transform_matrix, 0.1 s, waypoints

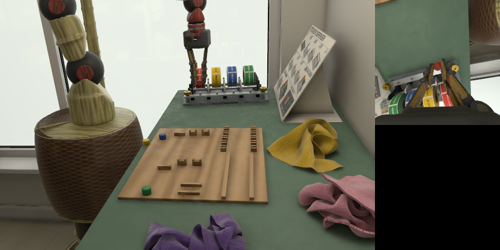R 394 190 119, 0 -1 -100, -100 7 0, 20. Camera 690 -1101 450, -25 90 -36, 97 24 -7
matrix: -0.071 -0.997 0.004 0.394 -0.997 0.071 -0.010 0.190 0.009 -0.004 -1.000 0.119; gripper: 0.020

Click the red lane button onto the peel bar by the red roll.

matrix: 0.155 -0.988 0.001 0.385 -0.988 -0.155 -0.002 0.235 0.002 -0.001 -1.000 0.105; gripper: 0.000
